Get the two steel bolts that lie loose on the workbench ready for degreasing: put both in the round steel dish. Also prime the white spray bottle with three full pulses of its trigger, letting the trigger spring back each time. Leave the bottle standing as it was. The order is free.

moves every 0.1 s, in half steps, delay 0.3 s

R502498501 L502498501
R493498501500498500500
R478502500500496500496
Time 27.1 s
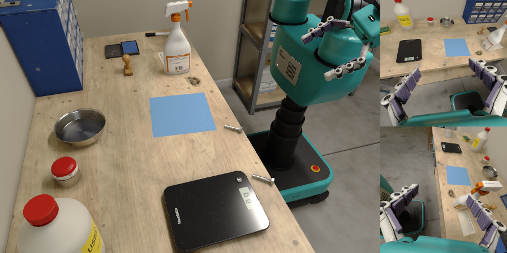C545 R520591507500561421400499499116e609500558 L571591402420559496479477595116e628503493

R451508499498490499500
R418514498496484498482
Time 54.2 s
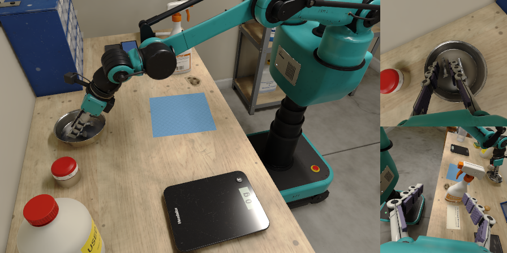C545 R497595521522557421404500473100e571506561 L412643394439579496494500600025e548570438

L576416530
L586426532
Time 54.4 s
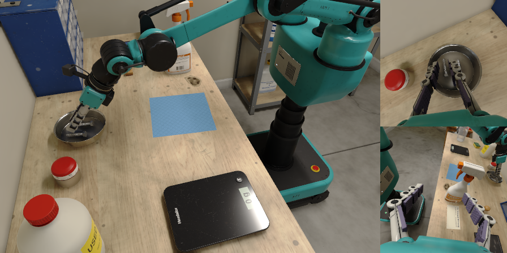C545 R497596521522557421404500473100e571506562 L414636395439579496494500600037e549563439

L577444528
L558462522
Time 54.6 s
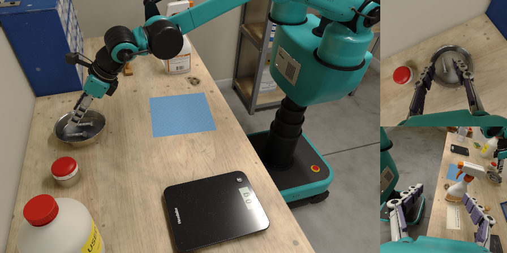C545 R497595521522557421404500473100e571506561 L422627397439579496494500600060e554550441

L531478513
hold
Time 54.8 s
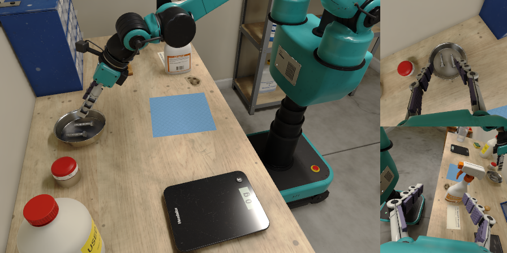C545 R497595521522557421404500473100e571506562 L427623399438579496494501600060e559540443

hold
hold
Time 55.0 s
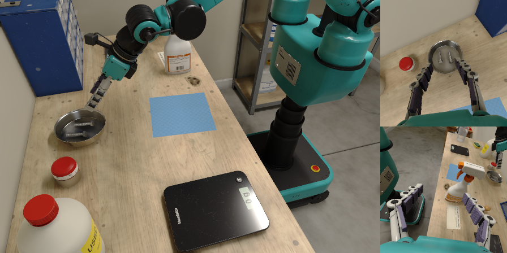C545 R497595521522557421404500473100e571506562 L431621401439579496494500600060e562536444

hold
hold
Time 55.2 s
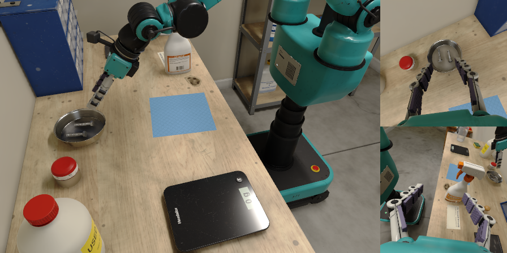C545 R497596521522557421404500473100e571506562 L431621401439579496494500600060e562536444

hold
hold
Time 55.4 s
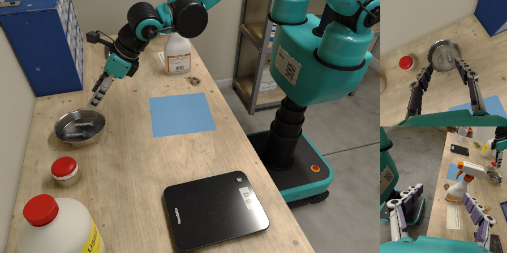C545 R497595521522557421404500473100e571506561 L431621401439579496494500600060e562536444

hold
hold
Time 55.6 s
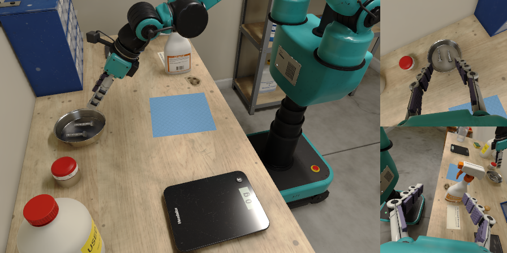C545 R497595521522557421404500473100e571506561 L431621401439579496494500600060e562536444

hold
hold
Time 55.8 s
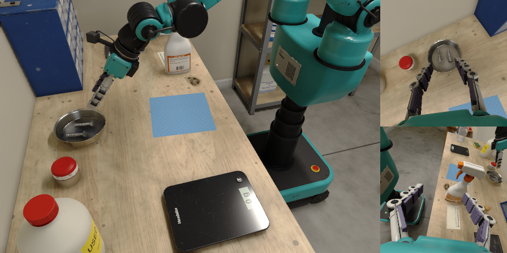C545 R497595521522557421404500473100e571506561 L431621401439579496494500600060e562536444

hold
hold
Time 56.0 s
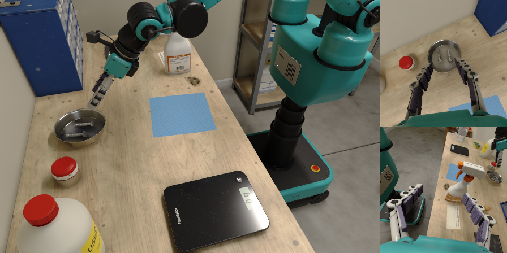C545 R497595521522557421404500473100e571506561 L431621401439579496494500600060e562536444

done
